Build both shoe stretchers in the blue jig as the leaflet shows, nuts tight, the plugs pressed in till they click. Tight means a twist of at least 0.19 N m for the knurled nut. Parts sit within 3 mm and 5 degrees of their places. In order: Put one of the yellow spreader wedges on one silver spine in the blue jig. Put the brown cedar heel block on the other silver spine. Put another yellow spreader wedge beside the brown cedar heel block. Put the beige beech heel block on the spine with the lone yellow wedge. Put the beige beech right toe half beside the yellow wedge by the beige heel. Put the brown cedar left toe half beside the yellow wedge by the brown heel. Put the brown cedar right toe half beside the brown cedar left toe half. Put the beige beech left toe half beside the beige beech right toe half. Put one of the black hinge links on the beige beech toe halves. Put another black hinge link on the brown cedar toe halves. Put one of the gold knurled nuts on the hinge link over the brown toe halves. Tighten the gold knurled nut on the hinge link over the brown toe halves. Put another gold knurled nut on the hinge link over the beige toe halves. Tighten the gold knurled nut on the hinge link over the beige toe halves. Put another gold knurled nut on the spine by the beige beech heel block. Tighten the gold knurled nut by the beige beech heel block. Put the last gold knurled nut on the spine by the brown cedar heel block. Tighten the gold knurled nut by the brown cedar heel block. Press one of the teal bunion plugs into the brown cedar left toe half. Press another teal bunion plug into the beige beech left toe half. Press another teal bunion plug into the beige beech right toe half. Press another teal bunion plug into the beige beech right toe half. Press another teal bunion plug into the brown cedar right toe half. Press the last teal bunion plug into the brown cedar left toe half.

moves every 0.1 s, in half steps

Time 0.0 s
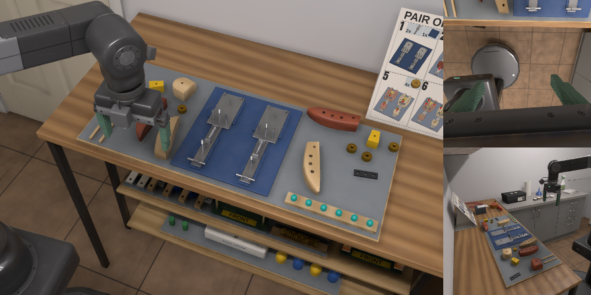C551 R457682407500600500596500472110e375598372

hold
B500497500
B501489500
R500500500 B503477500
B504466500
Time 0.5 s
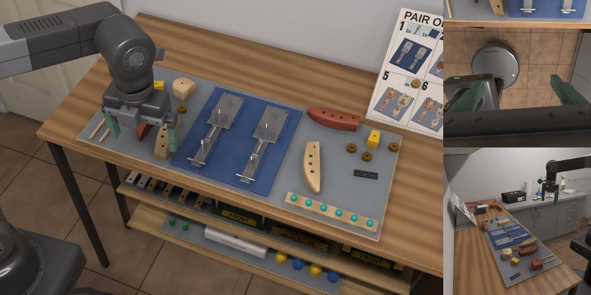C551 R463682406500600500596500472110e380598371

B505457500
B506449499
R503500500 B506443499
B507439500
B507437500
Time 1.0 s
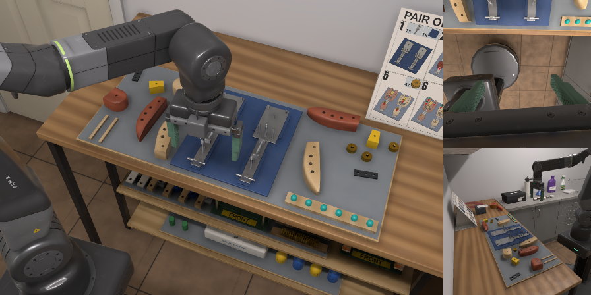C551 R494682400500600500596500472110e409598366

B507436499
B507438499
B507441500
B506447500
B505454500
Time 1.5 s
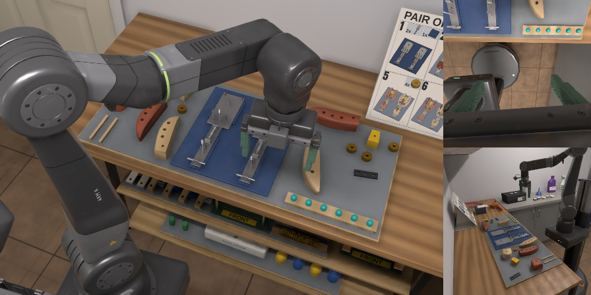C551 R527682394500600500596500471110e442598360

B504463500
B503473500
B502484500
B501494500
hold
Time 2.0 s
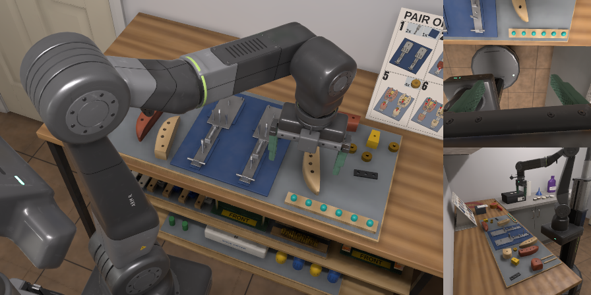C551 R537682393500600500596500471110e455598358

hold
hold
hold
hold
hold
R509508514500510500460
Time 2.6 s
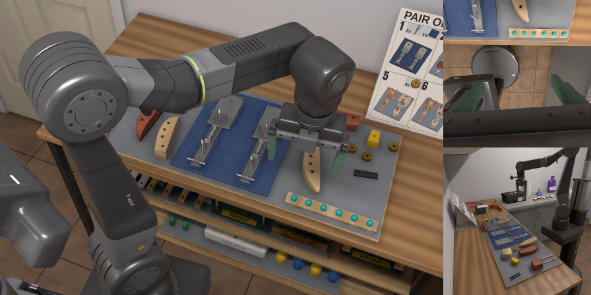C551 R537682393500600500596500471110e455598358

R523518528500520500460
R544530550500534500460
R558540568500548500500
R567546578500556500460
R568546580500558500478
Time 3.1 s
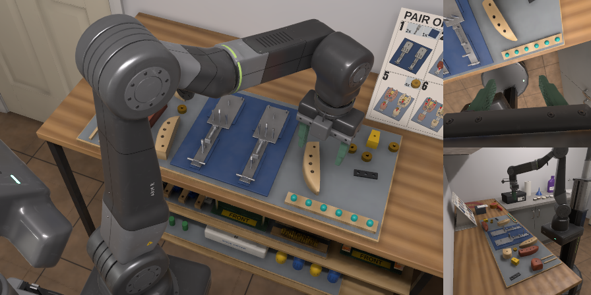C551 R550691408499600500579500439070e471600370

R570546581501558499500
R570546581501560499500
R570546581501560499500
R570548581501558499500
R570546581501558499500
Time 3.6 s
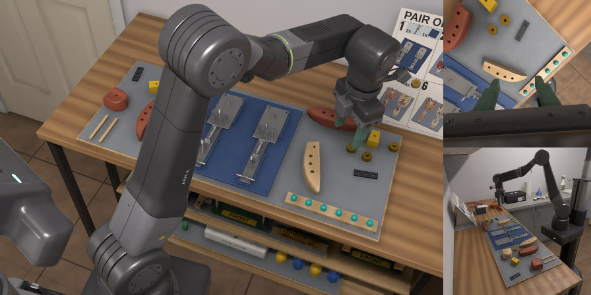C551 R570704430499600500534500406058e494611390

R568546580501560499500
R568546580501560499500
R568546580501558499500
R564544573501554499500
R555538565501548499500
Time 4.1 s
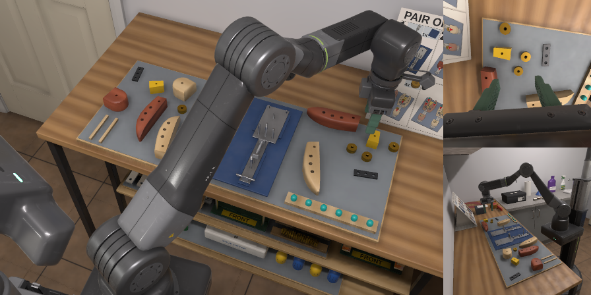C551 R589718452499600500479500402058e513630408

R541526547501536499500
R524516530501522499500
R511506512501510499500
hold
R499498499500500500500
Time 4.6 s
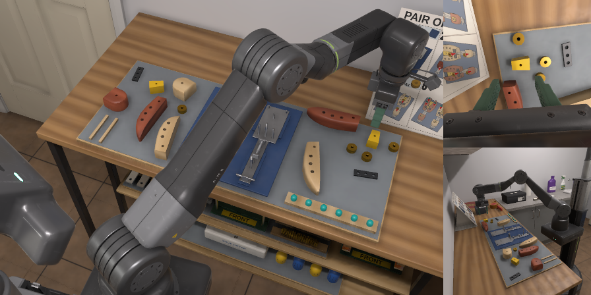C551 R596722460500600500460500408058e518639414

hold
hold
hold
hold
R496496496
R494496497
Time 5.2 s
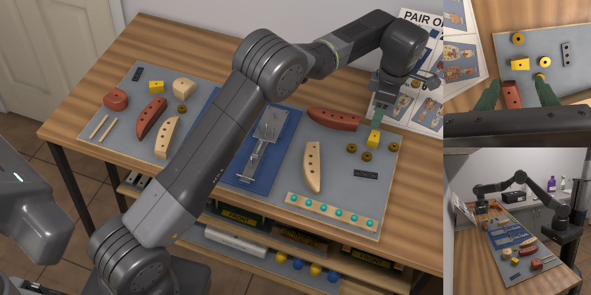C551 R595722460500600500460500408058e518639414

R496496499
hold
hold
R501520490
R505540486
R506546487
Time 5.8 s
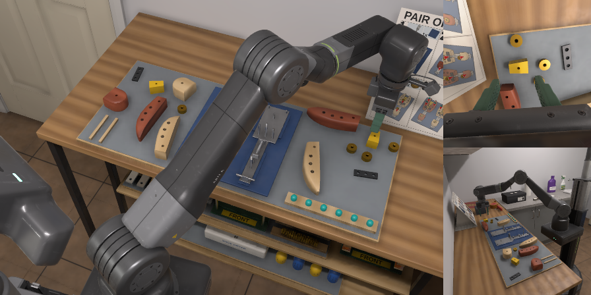C551 R596727458500600500460500408058e519640414

R504538487
R502522491
R498506496
hold
hold
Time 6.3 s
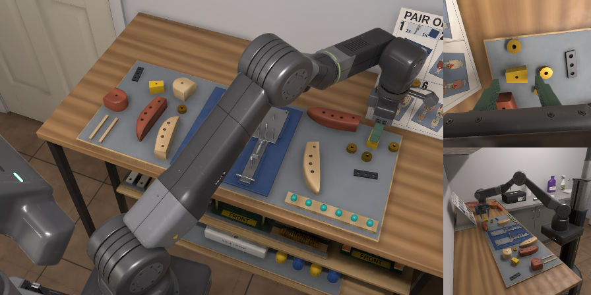C551 R597732457500600500460500408058e521642414

R499508499
R499520499
R497532500
R497534500
R499528499
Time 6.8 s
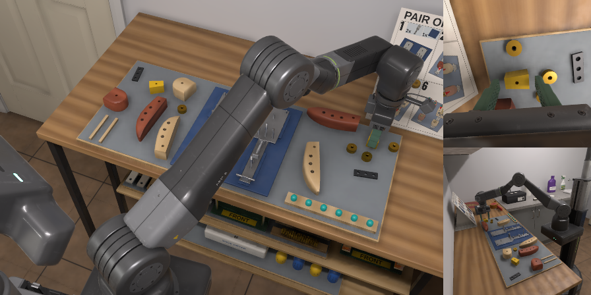C551 R597739457500600500460500408058e522644415

R497518497
R497508497
hold
hold
R497498500500500500460
R497498500500500500460
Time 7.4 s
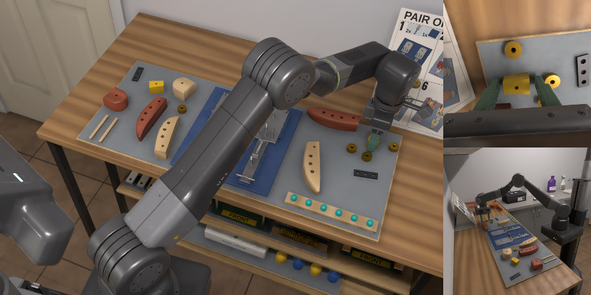C551 R597742457500600500460500408058e523645415

R499498499501500499460
hold
R497496497500500500460
R497498500500500500490
R497498500500500500490
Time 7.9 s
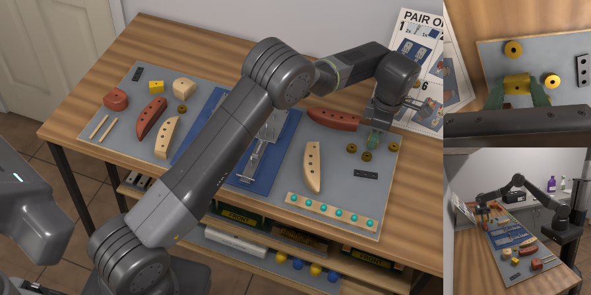C551 R597742457500600500460500408039e523645415

R499498499500500500490
hold
hold
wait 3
R496478499500498500500
R493460499500494500500
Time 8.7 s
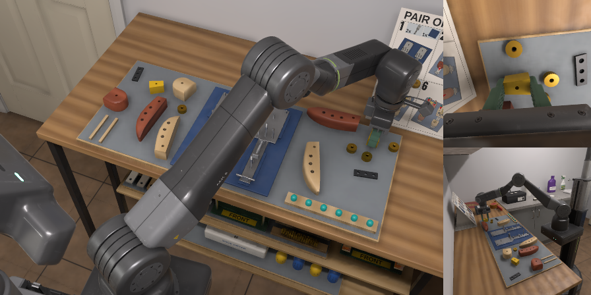C551 R597739457500600500461500408039e522645415

R478446504500472500500
R459444509500446500500
R450454514500432500500
R447468514500428500500
R447480514500428500500
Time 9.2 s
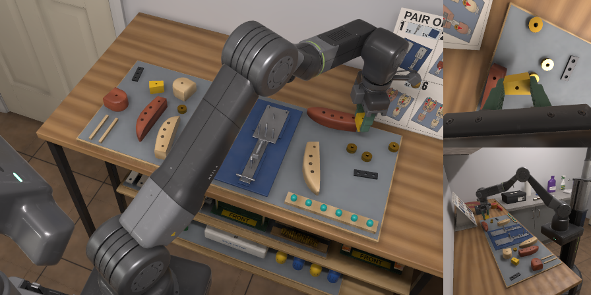C551 R585728460500600500516500401039e514635414

R445484513500426500500
R445488513500426500500
R447490514500426500500
R447494514500428500500
R445494513500428500500
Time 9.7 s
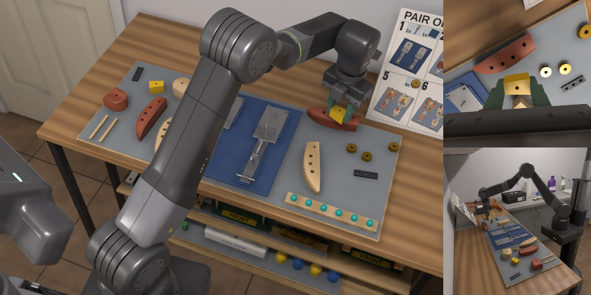C551 R571726464500600500577500436039e505628413

R445496513500426500500
R447498514500426500500
R445500513500426500500
R445500513500426500500
R445502513500426500500
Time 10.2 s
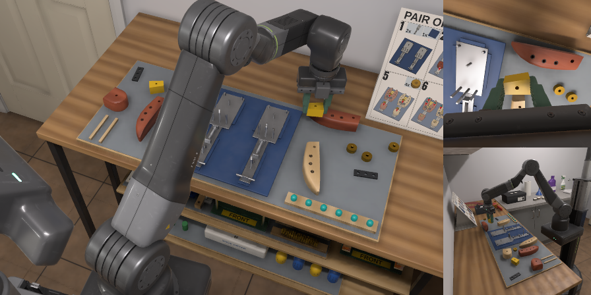C551 R556726468500600500600500502039e496624414

R448504513500426500500
R447504514500426500500
R445506513500428500500
R447508514500428500500
R448508513501428501500
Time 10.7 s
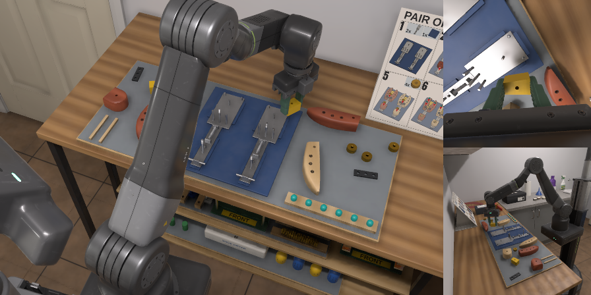C551 R542728473500600500574500567039e489621415

R451512513501432501500
R455512511500438500500
R466512508500454500500
R480508504500472500500
R490504499500486500500
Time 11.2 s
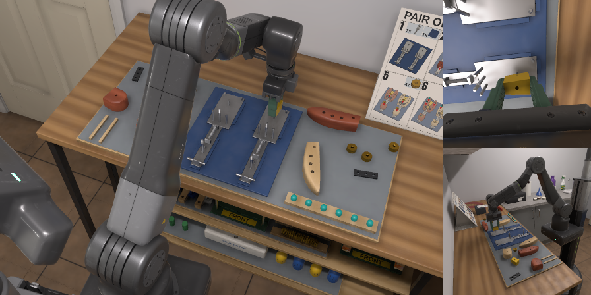C551 R533731475500600500539500592039e485620416

R496500499
hold
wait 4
R500500497
hold
hold
